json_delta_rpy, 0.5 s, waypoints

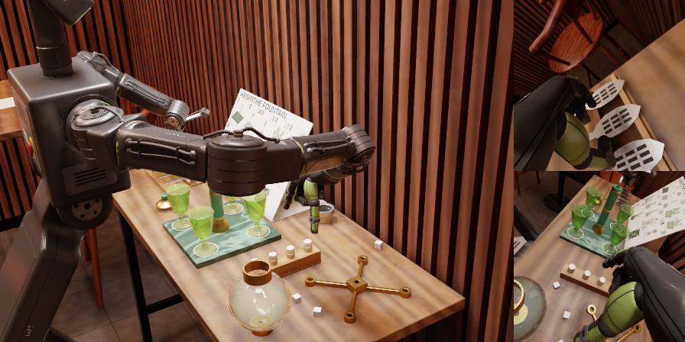R 395 -333 221, -26 2 -97, 5 100 0, 72, tips 15 -12 123, 15 106 123, 6 43 74, -10 40 66, -21 40 59. L 428 496 49, 0 0 -100, -2 -100 0, 28, tips 16 -17 106, 16 -77 108, 6 -43 74, -10 -40 66, -21 -39 59. Base. Camera -186 -1270 858, 42 80 -43, 87 -49 -7

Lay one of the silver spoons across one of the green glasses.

{"right": {"position": {"x": 0.0, "y": -0.2, "z": 0.0}, "rotation": {"roll": 0.1, "pitch": 0.1, "yaw": -0.2}, "thumb": {"thumb_x": 0.1, "thumb_y": 0.7, "thumb_z": 0.4}, "index": {"index_x": 0.8, "index_y": -0.5, "index_z": 0.5}, "middle": {"middle_x": 0.0, "middle_y": -0.5, "middle_z": 0.7}, "ring": {"ring_x": -0.1, "ring_y": 0.0, "ring_z": -0.2}, "little": {"little_x": 0.3, "little_y": 0.0, "little_z": 0.0}}, "left": {"position": {"x": 0.2, "y": 4.1, "z": -2.2}, "rotation": {"roll": 0.2, "pitch": -0.1, "yaw": 0.2}, "thumb": {"thumb_x": -0.5, "thumb_y": 0.8, "thumb_z": 0.0}, "index": {"index_x": 0.0, "index_y": -0.6, "index_z": -0.6}, "middle": {"middle_x": -0.2, "middle_y": 0.4, "middle_z": 0.2}, "ring": {"ring_x": 0.0, "ring_y": -0.2, "ring_z": -0.3}, "little": {"little_x": 0.6, "little_y": 0.1, "little_z": 0.3}}, "base": {"forward": 0.8, "left": 0.3, "turn_left": 0.0}}
